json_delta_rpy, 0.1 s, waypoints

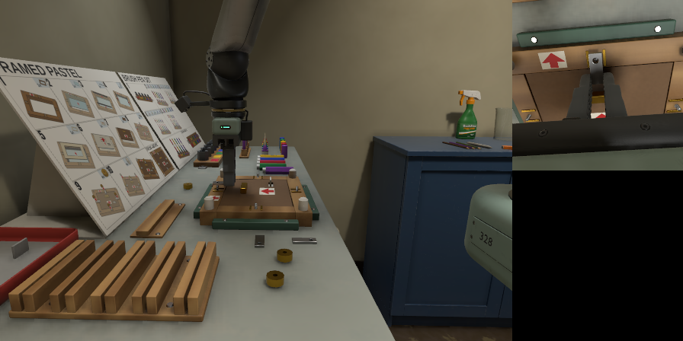R 459 -303 51, 0 0 -100, 0 -100 0, 13. Base. Camera 392 326 219, 2 -97 -23, -100 -2 0

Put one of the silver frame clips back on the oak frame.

{"arm": {"position": {"x": -0.9, "y": -0.5, "z": -6.8}, "grip": 0.00}, "base": {"forward": 0.0, "left": 0.6, "turn_left": 0.0}}
